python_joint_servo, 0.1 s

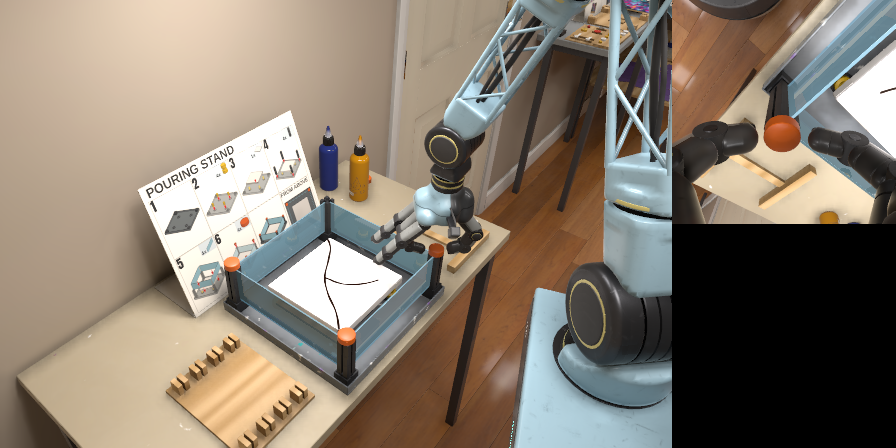R joints 64 17 26 142 -25 21 -37, 367 -274 128, 3 -7 -100, 93 36 1, 42, tips 0 -34 157, 30 118 163, 0 31 160, -30 119 162. Torso joints 551. Base. Camera 251 622 897, 27 -73 -62, -94 -35 0
arm.servo_j([1.117, 0.292, 0.445, 2.473, -0.445, 0.369, -0.644])
arm.gripper.move(0.042)
arm.move_thumb(0.000, -0.034, 0.157)
arm.move_index(0.030, 0.118, 0.163)
arm.move_middle(0.000, 0.031, 0.160)
arm.move_ring(-0.030, 0.119, 0.162)
torso.move(0.551)
base.move(0.000, 0.000, 0.000)

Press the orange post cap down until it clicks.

arm.servo_j([1.119, 0.290, 0.448, 2.473, -0.442, 0.371, -0.647])
arm.move_thumb(0.000, -0.035, 0.157)
arm.move_index(0.030, 0.123, 0.158)
arm.move_middle(0.000, 0.032, 0.160)
arm.move_ring(-0.030, 0.124, 0.157)
